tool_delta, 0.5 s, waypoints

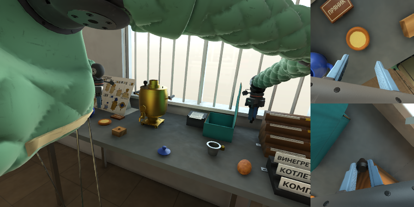R 585 325 862, 0 100 -3, 89 1 45, 25. L -342 295 940, 1 100 -1, 24 -1 -97, 59. Base. Camera 437, 1 28 96, 100 -3 0

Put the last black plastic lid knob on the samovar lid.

R499514402502502445492 L500500500 B500500500
